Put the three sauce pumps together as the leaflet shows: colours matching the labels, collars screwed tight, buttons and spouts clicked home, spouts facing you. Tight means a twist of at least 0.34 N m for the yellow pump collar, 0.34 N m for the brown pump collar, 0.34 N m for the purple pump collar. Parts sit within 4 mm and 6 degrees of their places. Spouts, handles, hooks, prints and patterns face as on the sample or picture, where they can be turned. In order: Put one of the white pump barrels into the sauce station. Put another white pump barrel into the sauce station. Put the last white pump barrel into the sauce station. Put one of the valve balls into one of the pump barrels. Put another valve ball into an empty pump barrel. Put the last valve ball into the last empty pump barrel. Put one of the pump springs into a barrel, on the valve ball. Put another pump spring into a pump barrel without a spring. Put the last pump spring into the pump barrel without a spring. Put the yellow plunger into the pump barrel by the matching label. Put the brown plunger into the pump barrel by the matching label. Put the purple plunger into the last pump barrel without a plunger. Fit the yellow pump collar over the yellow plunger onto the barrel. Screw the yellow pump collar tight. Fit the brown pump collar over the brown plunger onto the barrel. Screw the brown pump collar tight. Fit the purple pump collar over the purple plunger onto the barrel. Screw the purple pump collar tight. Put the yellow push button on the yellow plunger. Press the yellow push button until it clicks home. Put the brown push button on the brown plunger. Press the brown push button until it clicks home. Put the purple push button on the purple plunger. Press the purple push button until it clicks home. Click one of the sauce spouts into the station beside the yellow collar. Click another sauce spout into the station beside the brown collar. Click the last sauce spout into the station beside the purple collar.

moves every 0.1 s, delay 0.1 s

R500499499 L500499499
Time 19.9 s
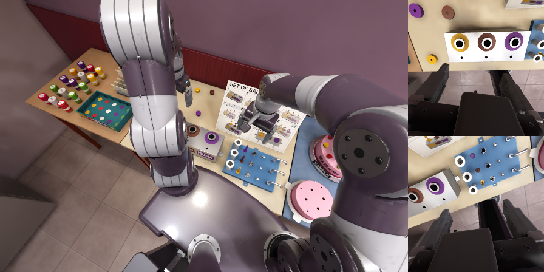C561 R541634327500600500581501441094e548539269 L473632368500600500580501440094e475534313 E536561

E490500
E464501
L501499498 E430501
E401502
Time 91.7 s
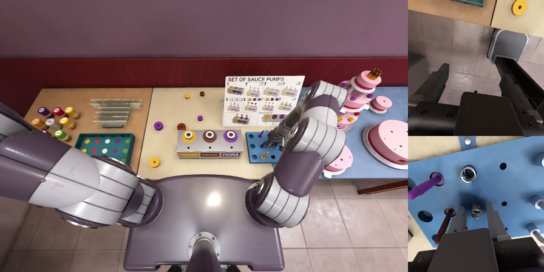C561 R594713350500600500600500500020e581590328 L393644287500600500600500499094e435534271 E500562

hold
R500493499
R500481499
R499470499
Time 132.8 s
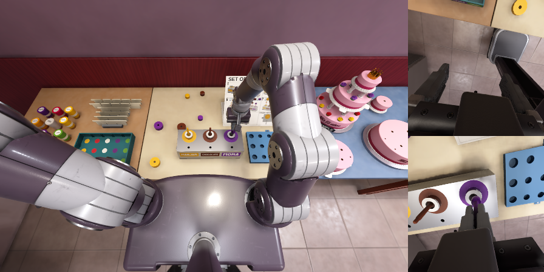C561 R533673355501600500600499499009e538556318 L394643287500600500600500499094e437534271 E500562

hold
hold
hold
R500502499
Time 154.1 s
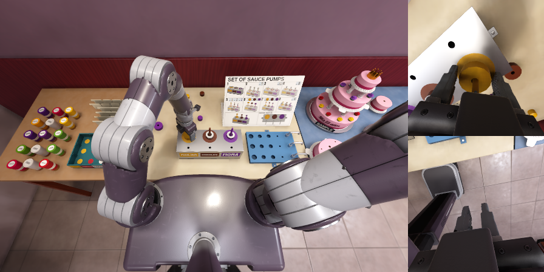C561 R601644285501600500600499499021e556535269 L478689355500600500426500567064e468569327 E500562

hold
hold
L499499499
L499499499500500500485
hold
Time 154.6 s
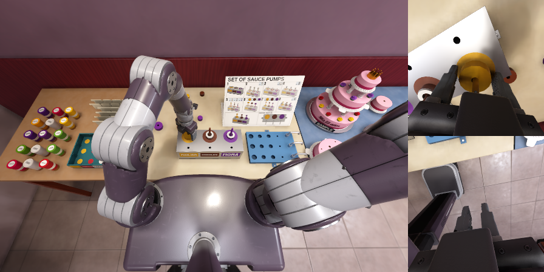C561 R601644285501600500600499499021e556535269 L478689355500600500422500563064e468569327 E500562

hold
hold
L499499500500507500500
L499499500501518500500
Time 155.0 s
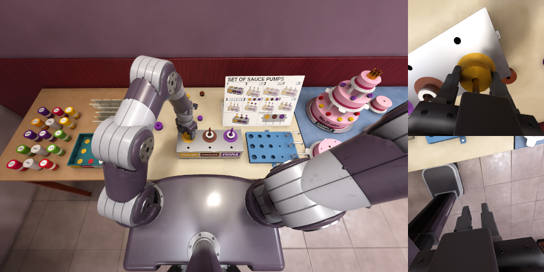C561 R601644285501600500600499499021e556535269 L478689355500600499424500565053e468569327 E500562

L499499500501533500500
Re500501500 L499499500500545500500e501499504
Re502498501 L499500500500552500500
L499500500500555499500
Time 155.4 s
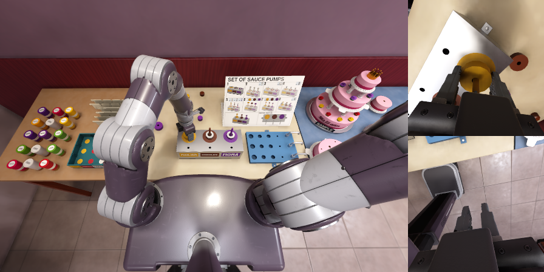C561 R601645285501600500600499499021e556535269 L478689355500600500474500597053e469569328 E500562

L499500499500555499500
L499500499500555499500
L499500499500555499500
L499500499500555499500
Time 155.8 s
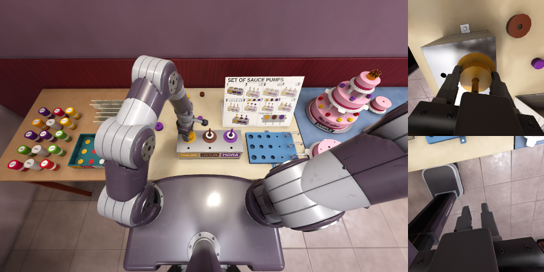C561 R601645285501600500600499499021e557535269 L478690355500600500552500586053e469570328 E500562

L499500499500555500500
L499500499500556500500
L499500498500556499500
L499500498500555499500
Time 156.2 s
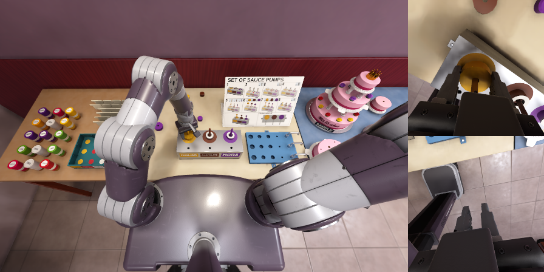C561 R600645285501600500600499499021e557535269 L478690355500600500598500522053e469570328 E500562

L498500498500555499500
L498500498500555499500
L498500498500555499500
L498499498500555499500
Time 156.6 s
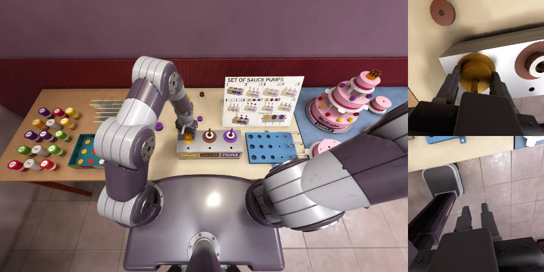C561 R600645285501600500600499499021e556535269 L478690355500600500583500445053e468570328 E500562

L498499498500555499500
L498500498499556499500
L498500499499556500500
L497500499500555500500
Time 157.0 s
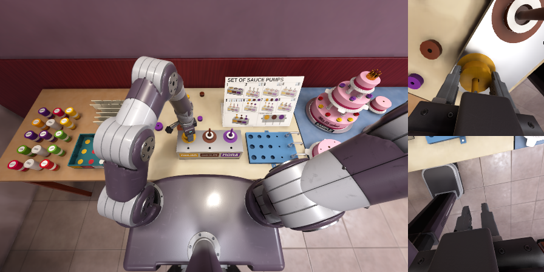C561 R600645285501600500600499499021e556535269 L478690355500600500518500402053e468570328 E500562

L497500499500555500500
L497500499500555500500
L497500499500555500500
L497500499500555500500
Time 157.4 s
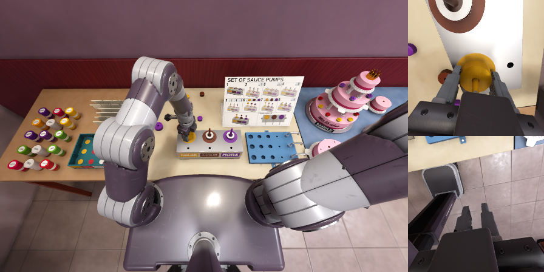C561 R600645285501600500600499499021e556535269 L478690355500600500441500419053e468570328 E500562

L498500500500555500500
L498500500500555500500
L498500500500550500500
L498499500500540500500
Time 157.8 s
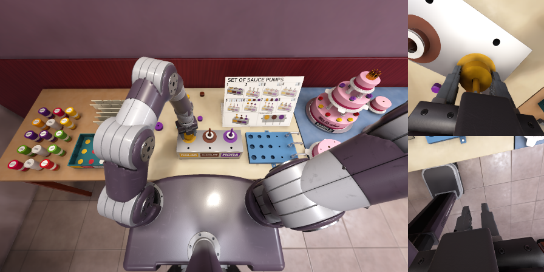C561 R600645285501600500600499499021e556535270 L478690355500600500401500483053e469570328 E500562

L498499500500527499500
hold
L498499500500503500500
hold
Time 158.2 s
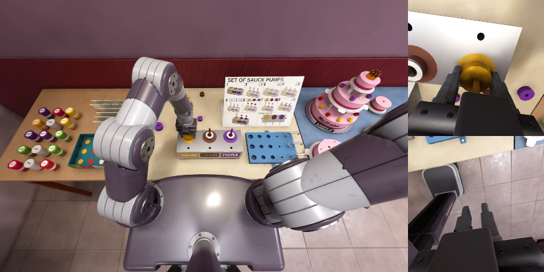C561 R600645285501600500600499499021e556535269 L478690354500600499400500508053e468570328 E500562

hold
hold
L498499500501499500511
hold
L498499500500500500500
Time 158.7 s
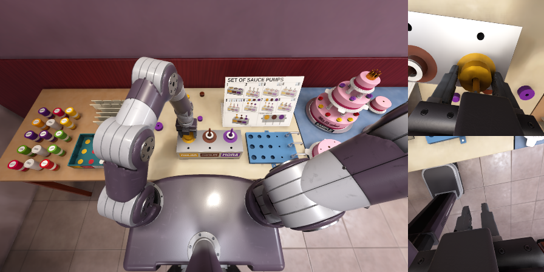C561 R601645285501600500600499499021e557535269 L478690355500600500400500507064e468570327 E500562

L499500499
L500500499500493500500
L500499499500481500500
L499499499500467500500
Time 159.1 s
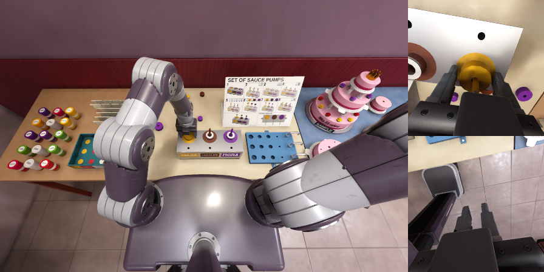C561 R601645285501600500600499499021e557535269 L478691355500600500400500496064e469570327 E500562

L499499499500455500500
L499499499500448500500
L499499499500445500500
L499500499500445501500
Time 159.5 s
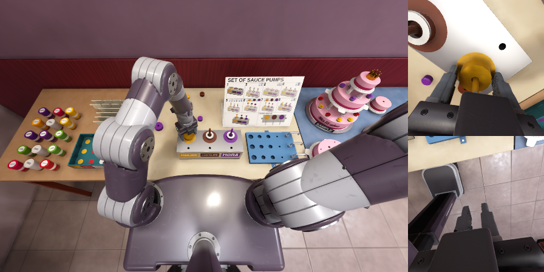C561 R601645285501600500600499499021e557535269 L478690355500600500428500431064e468570327 E500562

L499500499500445501500
L500499500500445500500
L500499499500445500500
L499499499500445500500
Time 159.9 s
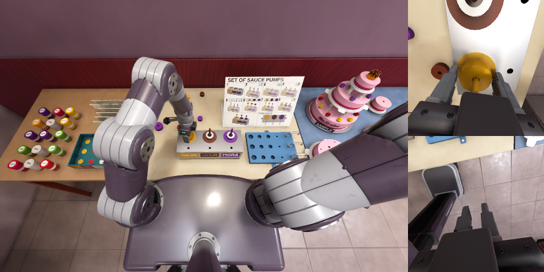C561 R601645285501600500600499499021e557535269 L478690355500600500500500400064e468570327 E500562

L499500499500445501500
L499500499500445500500
L499499499500445500500
L499499499500445500500
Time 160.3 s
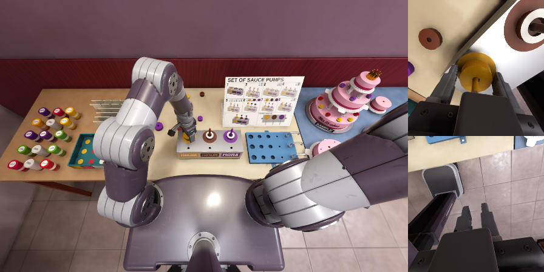C561 R601645285501600500600499499021e557535269 L478691354500600500572500430064e468570327 E500562

L499499500500445500500
L500499499500444500500
L500499499500444500500
L499500499500445500500
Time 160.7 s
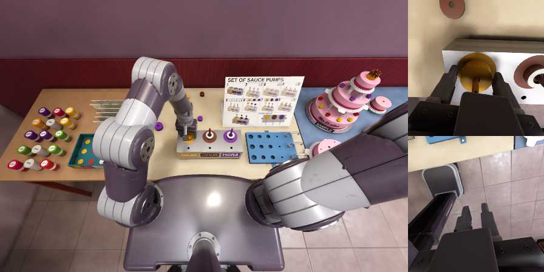C561 R601645285501600500600499499021e557535269 L478690355500600500600500504064e469570327 E500562

L499500499500445500500
L499499499500445500500
L499499499500445500500
L499499499500445500500
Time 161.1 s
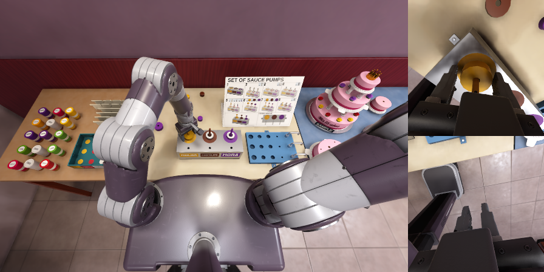C561 R601645285501600500600499499021e557535269 L478690355500600500567500575064e468570327 E500562

L499500499500445500500
L500499500500445500500
L500499500500445500500
L499499499500445500500
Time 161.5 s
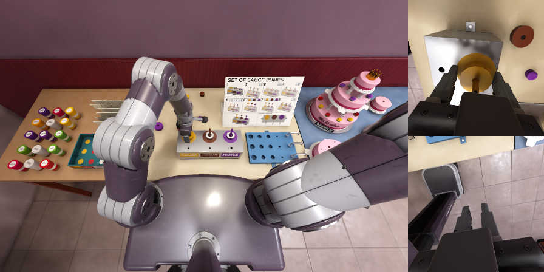C561 R601645285501600500600499499021e557535269 L478690355500600500492500600064e468570327 E500562

L499500499500445500500
L499500499500450501500
L499499499500460501500
L499499499500473500500
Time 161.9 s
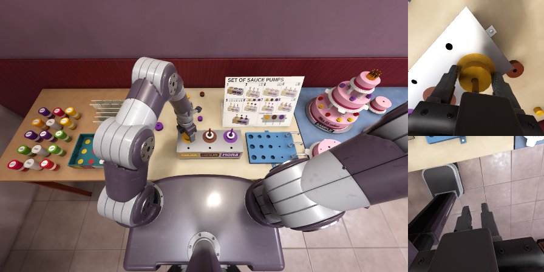C561 R601645285501600500600499499021e557535269 L478691355500600500429500571064e469570327 E500562

hold
L499499499500497500500
hold
L500499499500500500485
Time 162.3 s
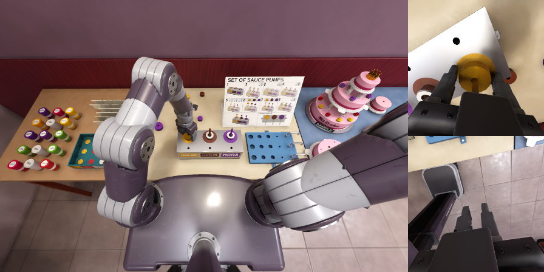C561 R601645285501600500600499499021e557535269 L478690355500600500422500562064e468570327 E500562

hold
hold
hold
L499500500500507500500
L499500500500519500500
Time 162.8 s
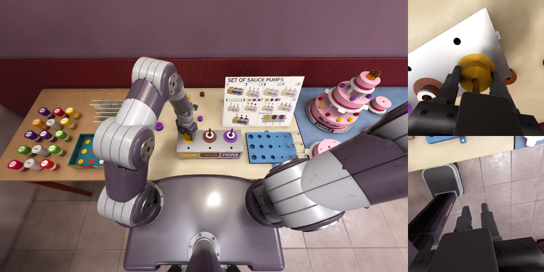C561 R601645285501600500600499499021e557535269 L478690354500600499422500563053e469570328 E500562

L499500500500533499500
L499500500500545499500
L499500500500552499500
L500500500500555499500
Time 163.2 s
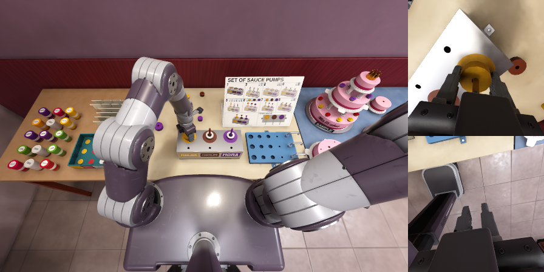C561 R601645285501600500600499499021e557535269 L478690355500600500465500594053e469570327 E500562

L500500500500555499500
L500500499500555499500
L500500499500555499500
L500500499500555500500
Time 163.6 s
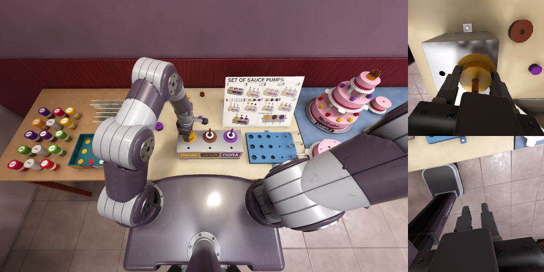C561 R601645285501600500600499499021e557535269 L478691355500600500543500590053e469570327 E500562

L499500498500555500500
L499500498500555499500
L499500498500556499500
L499500498500556499500
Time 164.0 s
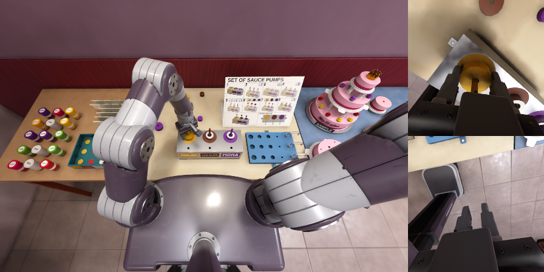C562 R600645284501600500600499499021e557535269 L478691355500600500595500532053e468570327 E500562

L499500498500555499500
L498500498500555499500
L498500498500555499500
L498500498499556500500
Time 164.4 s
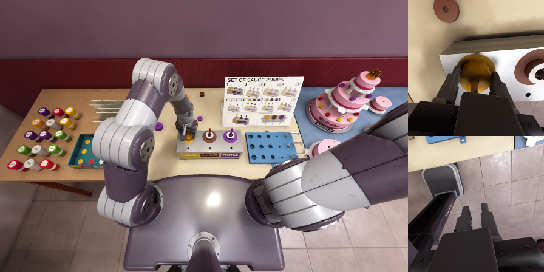C561 R600645285501600500600499499021e556535269 L478691355500600500589500454053e468571327 E500562

L498500498499555500500
L497500498500555500500
L497500498500555499500
L497500498500555500500
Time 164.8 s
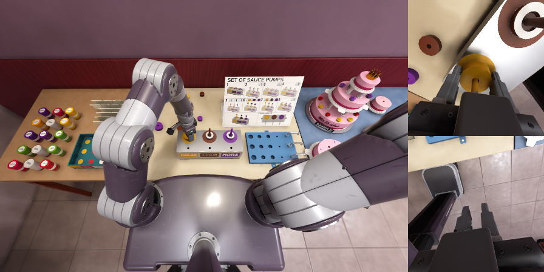C561 R600645285501600500600499499021e556535269 L478691355500600500528500404053e468571327 E500562

L497500499500555500500
L497500499500556500500
L497500499500556500500
L497500500500555500500
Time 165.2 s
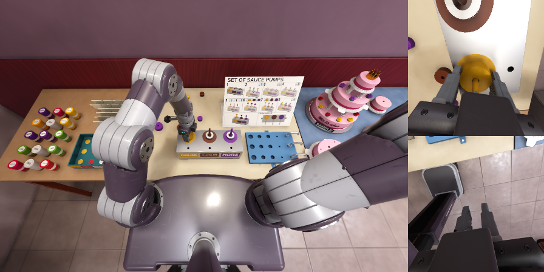C561 R600645285501600500600499499021e556535269 L478691355501600500450500413053e468571327 E500562

L497500500500555500500
L497500500501555500500
L497500500501550500500
L498500500501540499500
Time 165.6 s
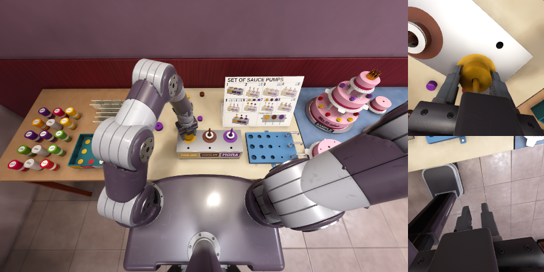C561 R600645285501600500600499499021e556535269 L478691354500600499403500475053e468571327 E500562

L498500500500527499500
hold
L498499500500503500500
hold
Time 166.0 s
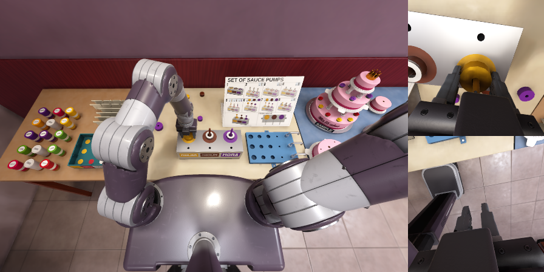C561 R600645285501600500600499499021e556535269 L478691354500600499400500507053e468571327 E500562

hold
hold
L498499500500499500511
hold
hold
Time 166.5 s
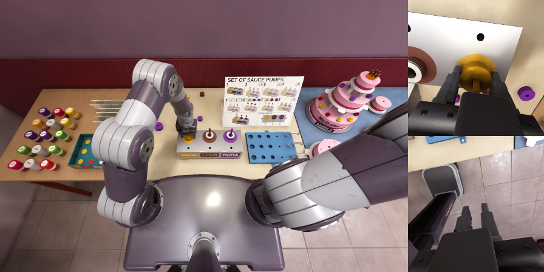C561 R600645285501600500600499499021e557535269 L478691354500600499400500508064e468571327 E500562

hold
L500500500501493500500
L500500500501482500500
L499499499500468500500
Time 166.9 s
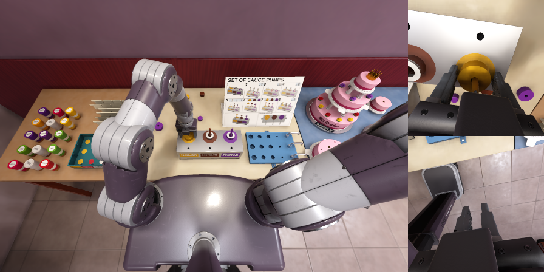C561 R601645285501600500600499499021e557535269 L478691355500600500400500500064e469571327 E500562

L499499499500455500500
L499499499500447500500
L499499499500445500500
L499499499500445500500
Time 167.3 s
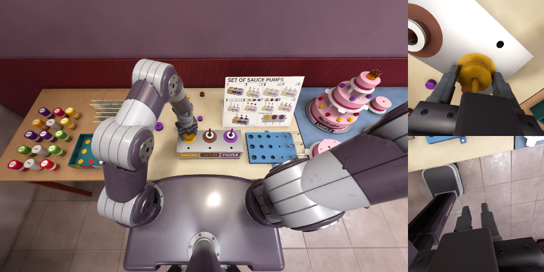C561 R601645285501600500600499499021e557535269 L478691355500600500421500438064e468571327 E500562

L499500499500445501500
L499500499500445501500
L500499500500445500500
L500499499500445500500
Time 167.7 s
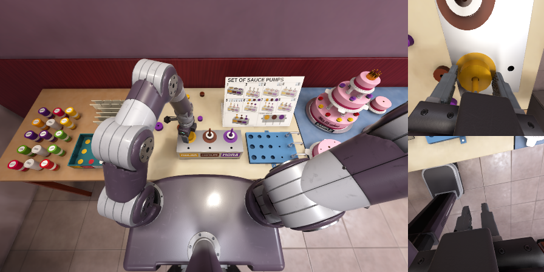C561 R601645285501600500600499499021e557535269 L478691355500600500489500401064e468571327 E500562

L499499499500445500500
L499499499500445500500
L499499499500444500500
L499500499500445500500
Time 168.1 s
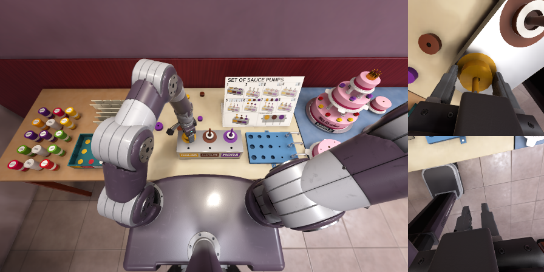C561 R601645285501600500600499499021e557535269 L478691355500600500565500424064e468571327 E500562

L499500499500445500500
L499499499500445500500
L500499500500445500500
L500499500500445500500
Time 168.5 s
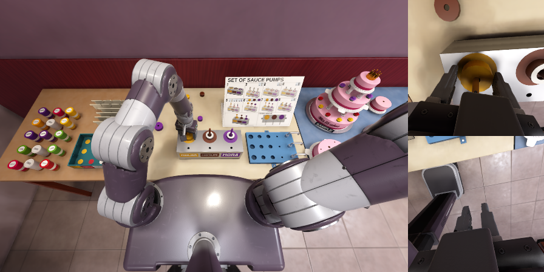C561 R601645285501600500600499499021e557535269 L478691354500600500600500493064e468571327 E500562

L499499499500445500500
L499499499500445500500
L499500499500445500500
L499500499500445500500
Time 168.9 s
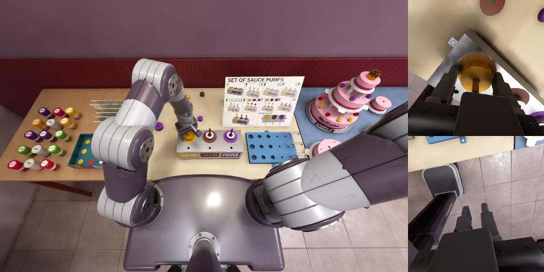C561 R601645285501600500600499499021e557535269 L478691355500600500574500567064e468571327 E500562

L499499499500444500500
L500499499500444500500
L500499499500445500500
L499499499500446500500
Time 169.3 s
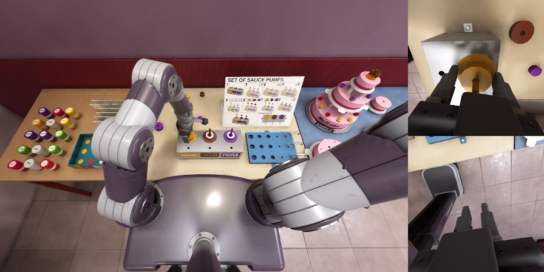C561 R601645285501600500600499499021e557535269 L478691355500600500502500600064e468571327 E500562

L499499499500445501500
L499500500500450501500
L499500500500460500500
L499499499500474500500
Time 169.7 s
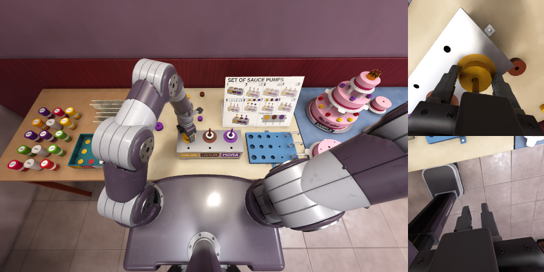C561 R601645285501600500600499499021e557535269 L478691355500600500434500575064e468571327 E500562

L499499499500488500500
hold
hold
L500499499500501500480
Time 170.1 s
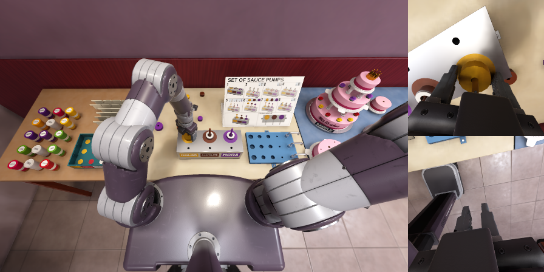C561 R601645285501600500600499499021e557535269 L478691355500600500422500562064e468571327 E500562

hold
hold
hold
L499499500501502500500
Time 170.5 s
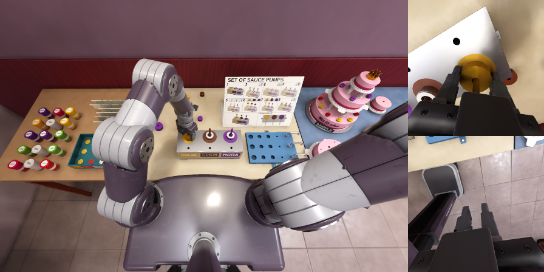C561 R601645285501600500600499499021e557535269 L478691355500600499422500563053e468571327 E500562

L499500500501512500500
L499500500500525500500
L499500500500540499500
L499500500500550499500
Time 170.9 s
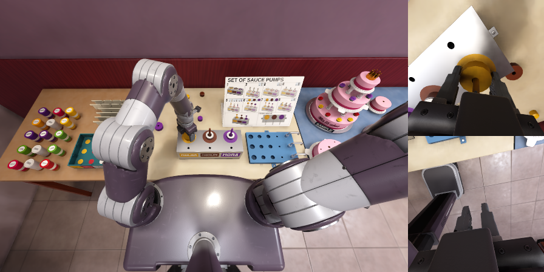C561 R601645285501600500600499499021e557535270 L478691355500600499448500585053e468571327 E500562

L499500500500555499500
L499500499500556499500
L499500499500559499500
L499500499500560499500
